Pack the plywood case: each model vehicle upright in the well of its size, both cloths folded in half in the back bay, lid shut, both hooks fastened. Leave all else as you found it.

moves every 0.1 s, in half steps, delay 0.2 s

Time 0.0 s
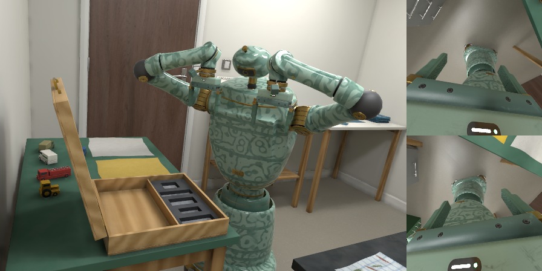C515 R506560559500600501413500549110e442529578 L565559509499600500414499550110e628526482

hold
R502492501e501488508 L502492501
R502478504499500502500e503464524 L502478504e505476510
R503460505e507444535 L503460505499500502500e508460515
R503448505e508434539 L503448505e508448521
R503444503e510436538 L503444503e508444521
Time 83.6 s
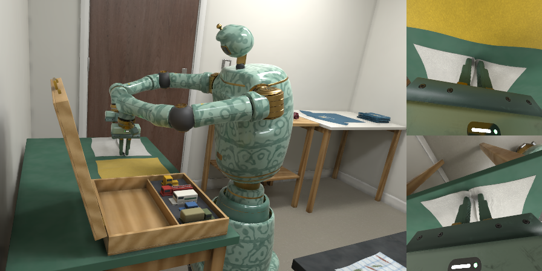C515 R411617604506599485593500537017e453545665 L430615554494599515407500463013e489557501

L501506498500500500497
R502506501500500500497
L500506500500498500497
R502506501500500500497
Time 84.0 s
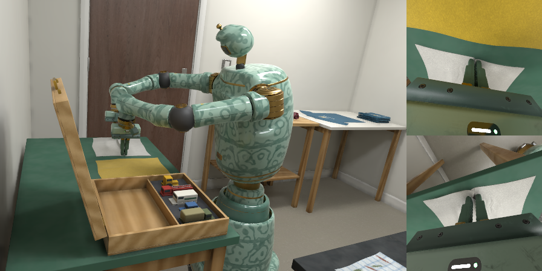C515 R411617604506599485593500537008e453545665 L430615554494599515407500463003e489557500

hold
R502502501 L501502498498500499505
R502480501501500498505 L500482500e500496500
R500454500500500500500 L500454497499500502500
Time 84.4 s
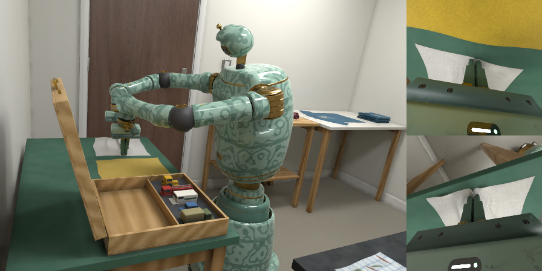C515 R411617604505599485593500537002e453545665 L430615554494599515407500463002e490557500

R501428490500500503500 L501430487
R503414479498502506500 L500416476498502506500
R501406469499502507500 L498408466498502506500
R500404460498502509500 L499404459496502507500
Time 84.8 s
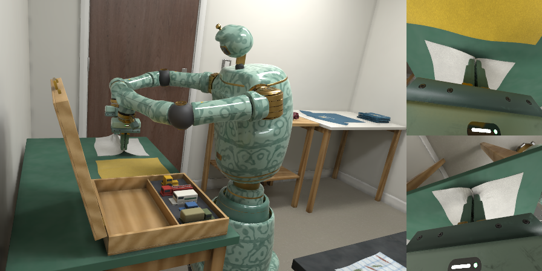C515 R411609603505599485593501537002e453542666 L430606553493599514407499463003e489554499

R501408448498502509500 L498408448496502507500
R501416435495502509500 L497416434495502509500
R500434421496502510500 L496436417496502510500
R500452406496502510500 L498456405498502509500
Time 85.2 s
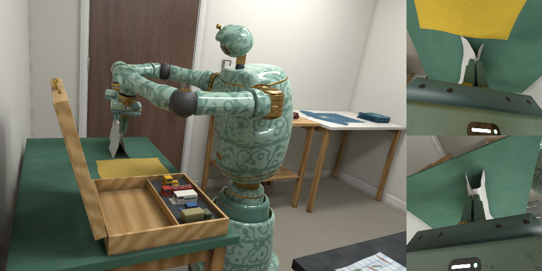C515 R410589595499599483593507536002e452533663 L429587544488598512407493465003e490541491

R500468397496502510500 L496474395496502507500e537494439
R500480394498502509500 L496486393495502509500
R500486394495502509500 L496490393495500509500
R500486391495502509500 L497490391495500509500
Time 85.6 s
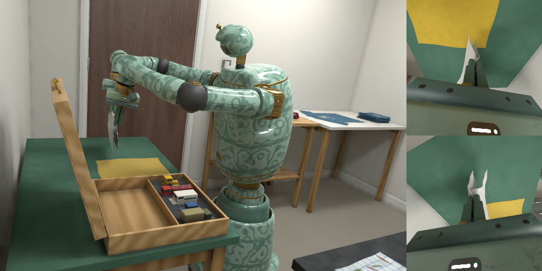C515 R410578575492598481593514534002e449528649 L428576525481598511407486466003e497536478

R500486391496502510500 L497490391496502507500
R500486394496502510500 L496490393496502507500
R499488398496502510500 L498490397496502507500
R500488406495502509500 L498490408496502507500
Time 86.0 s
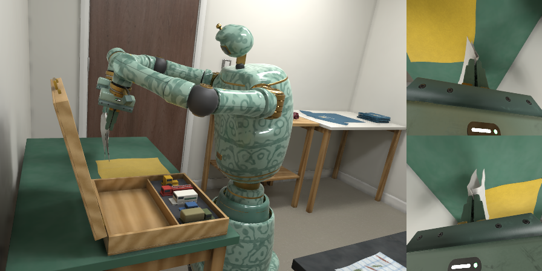C515 R409575553486597479592520532002e448526630 L427574502475597508408479468003e505535467

R501490429496500507500 L500494431498500506500
R500494452498500506500 L500496452498500506500
R499496477 L499496477
R500498494 L501498493
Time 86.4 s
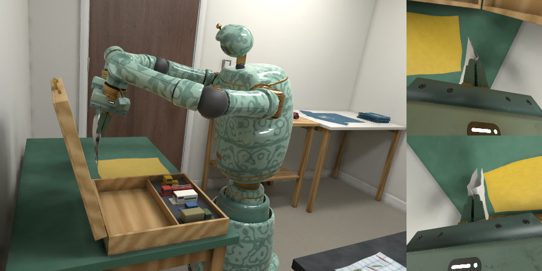C515 R409573533481595477591526531002e451525611 L426573483471595507409474469003e511535461

hold
hold
hold
hold
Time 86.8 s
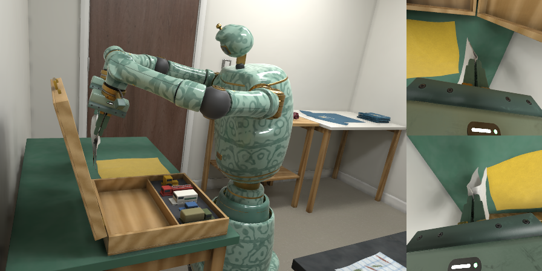C515 R409572530479595476591528531002e452525608 L426573480469595506409472469003e512535460

L500498503
hold
L502498501
hold
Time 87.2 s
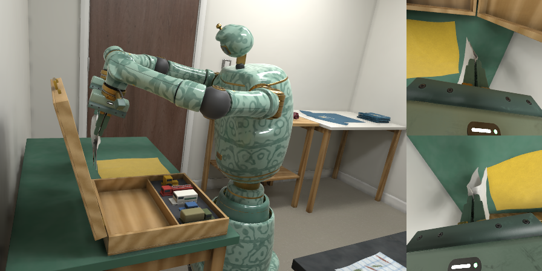C515 R409572530479595476591528531002e452525608 L426573480469595506409472469003e512535460

hold
hold
B500506502
B499515505
B497527509
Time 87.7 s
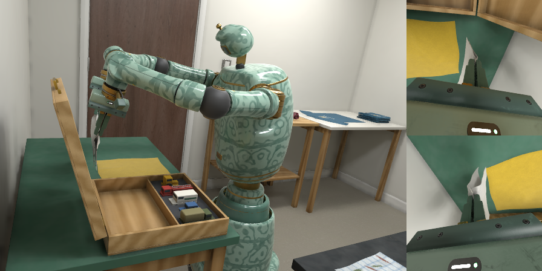C515 R409572530479595476591528531002e452525608 L426573480469595506409472469003e512535460

B496537513
B496545516
B495551518
B495554518
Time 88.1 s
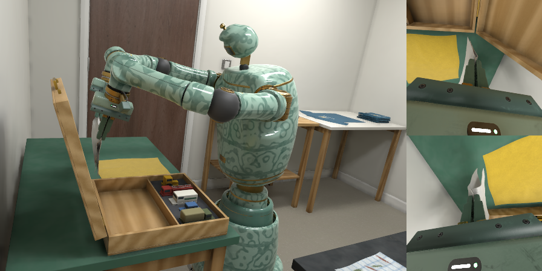C515 R414572517480595476590527533002e456525596 L433572467469595505410472467003e519535450

B495556519
B495554519
B495551518
B495546516
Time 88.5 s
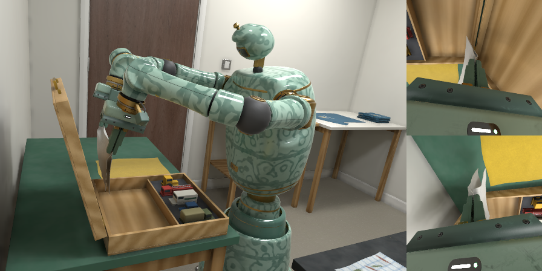C515 R428572488481595475588528538002e465525569 L449573439469595504412472462003e536535427

B496539513
B498529510
B499518506
hold
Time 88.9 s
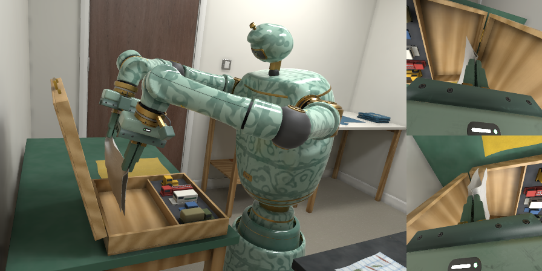C515 R441572463482595474586528542002e474525546 L465573415468595502414472458003e552535407

hold
hold
hold
hold
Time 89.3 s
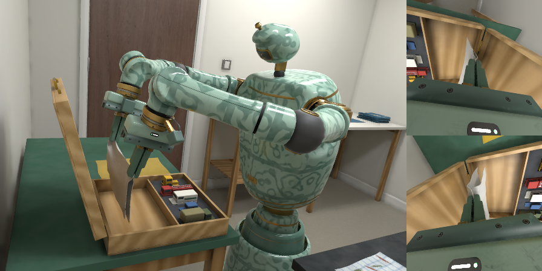C515 R444572458483595474586528543002e476525541 L468573410469595502414472457003e556535403

hold
hold
hold
hold
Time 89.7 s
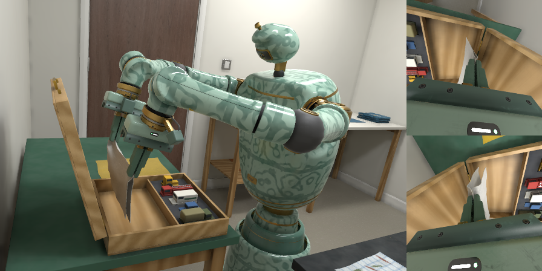C515 R444572458483595474586528543002e476525541 L468573410469595502414472457003e556535403

hold
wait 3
R500502500 L498502499499500502500
R493522496498500506500 L488518492496500507500
R484542491495500512500 L475534486495500512500
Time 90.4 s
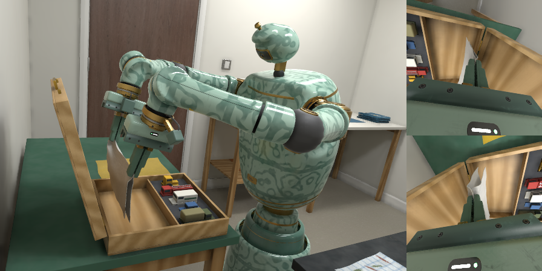C515 R444572458483595474586528543002e476525541 L468573410469595502414472457003e556535403

R475548486492500512500 L468536482494500513500
R469542484494500510500 L465532482494500513500
R468536482495500512500 L469528484494500510500
R468530482495500512500 L473528485495500509500
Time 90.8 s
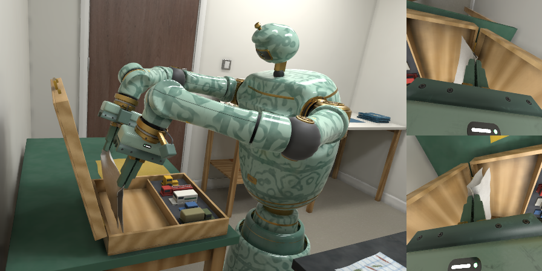C515 R440581456477593470584534542002e475530541 L462579407462592499416465458003e555539403

R478528489 L485528492
R494530498 L499528502
R516532509501502498500 L522532511501500496500
R532534518502500494500 L539534519504500493500
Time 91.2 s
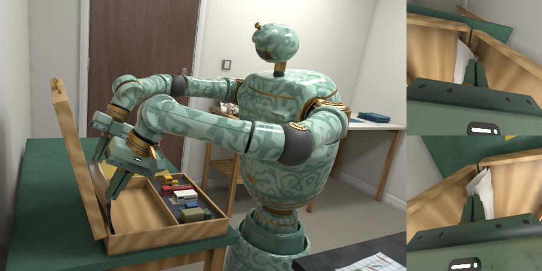C515 R434588453472590468582540541002e477535537 L457586404457590496418460459003e553543405

R547538525505500488500 L551538526506500490500
R554540529506500487500 L556540528506500487500
R559540530506500487500 L557540529508500485500
R559540530508500485500 L557540529508500485500
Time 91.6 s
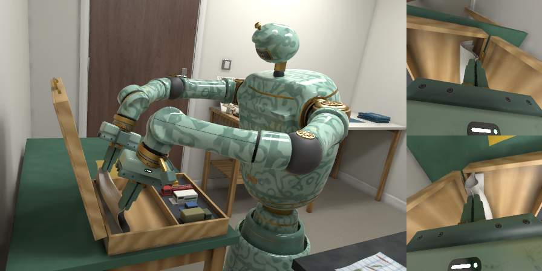C515 R442596456476593470584535541002e475538541 L466594409462593499416465458003e557547402

R557540529509500487500 L557538529506500487500
R557542529508500488500 L557540529506500487500
R553540528506500487500 L551538526508500488500
R545536524505500488500 L544534523506500490500
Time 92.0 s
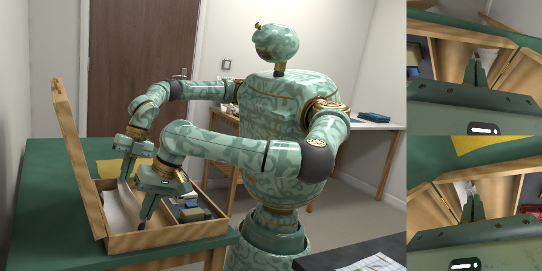C515 R454605462485596475587525543002e472541546 L478602414472596503413476457003e563550399

R526532512504500493500 L525530514
R507526504 L507524504
R500514500 L500514500
hold
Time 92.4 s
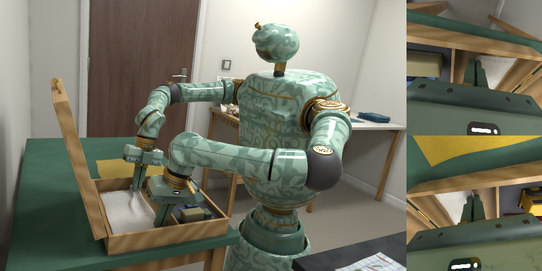C515 R462612466491597478588518543002e471545549 L485610418477597506412482456003e567553398

R502500501 L500498500
hold
hold
hold
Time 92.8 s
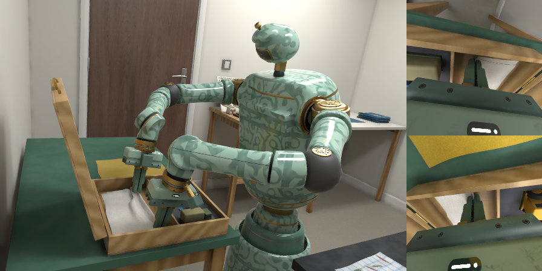C515 R462614466491597478588518544002e472547549 L484611418477597506412482456003e567554398

R500498500500500500540 L502498501500500500540
R500498500500500500540 L502498501500500500540
R502498501500500500521 L502498501500500500524
R502498501
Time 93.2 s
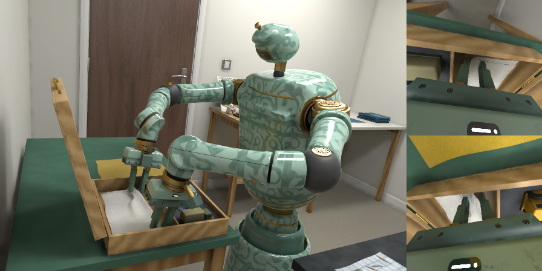C515 R461614466491597478588517544038e472547549 L484611418477597506412482456036e567554398

R502484501 L503484500
R502460501 L504460501
R501436511 L501434511501500498500
R499422528501498498500 L495422530
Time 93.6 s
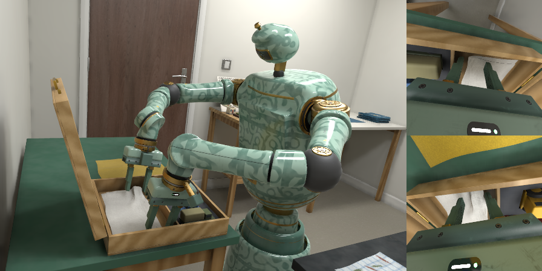C515 R461612466492597478588517543044e472546549 L485609418477597506412482456044e567553398

R488432553501500496500 L484434558501500496500
R474460581502500494500 L473462585502500494500
R465484600504500493500 L466484603502500494500
R464492604504500493500 L464492604502500494500
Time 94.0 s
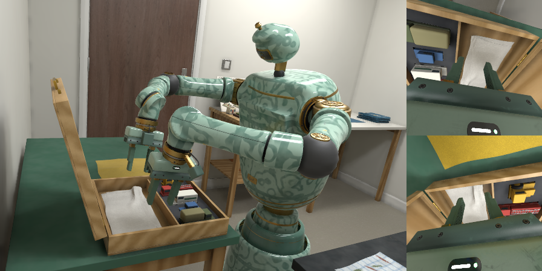C515 R460598474493597479589516544044e469537555 L483595426479598507411484456044e564546398

R464492604504500493500 L467492604502500494500
R466492606504500493500 L466492606502500494500e430504558
R463492606505500494500 L464492607502500494500
R464492604505500494500 L466492606504500495500
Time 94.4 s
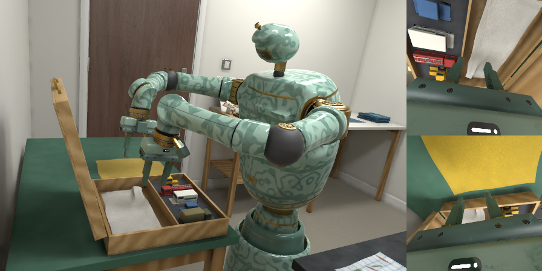C515 R452596496498598481589510544044e466535575 L475593449484598509411490456044e549545408

R466492603504500493500 L464490604504500495500
R466492603502500494500 L464490604504500495500
R465492600504500495500 L466492603502500494500
R468492594505500494500 L469492596502500494500
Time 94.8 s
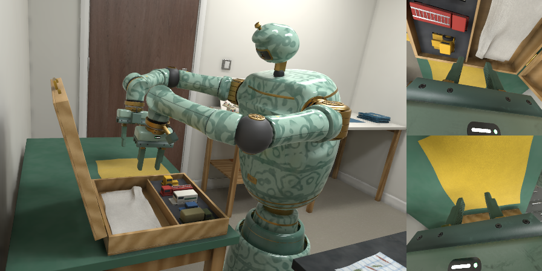C515 R445594518503599483589505544044e468534593 L468592471489599511411495456044e535544422

R472492577 L474492578503500497500
R482494554503500497500 L481494555503500500500
R491496532 L491496532503500500500
R498498511501500498500
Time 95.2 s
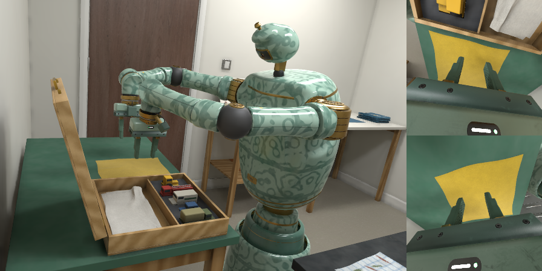C515 R438593536506599485590501544044e472533605 L461590490493599513410499456044e525542440

hold
hold
R500498500
R500502500 L502504501
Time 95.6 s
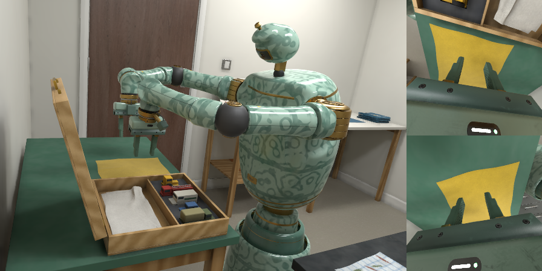C515 R438593539507599486590500544044e473533607 L461590492493599514410500456044e524542444

R504526501 L506528500
R507556501 L508554497
R509576502 L510574495e507554492
R509582502 L511582496
